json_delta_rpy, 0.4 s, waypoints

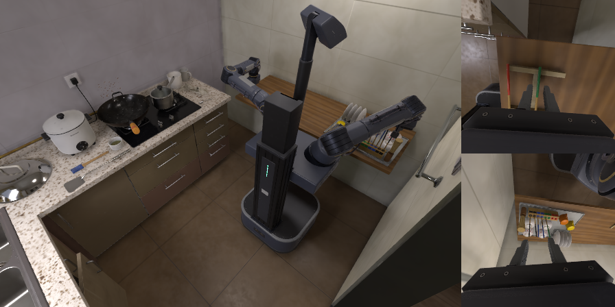R 189 -370 1048, 53 13 -84, -24 97 0, 40. L 366 584 778, 0 -1 -100, 100 0 0, 22. Base. Camera -914 -439 1782, 49 50 -72, 69 -73 -3

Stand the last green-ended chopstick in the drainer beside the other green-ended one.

{"right": {"position": {"x": -0.1, "y": -0.2, "z": 0.0}}, "left": {"position": {"x": -0.1, "y": -0.6, "z": -18.2}, "rotation": {"roll": 0.1, "pitch": -0.1, "yaw": -0.1}}, "base": {"forward": -0.2, "left": 0.1, "turn_left": 0.0}}
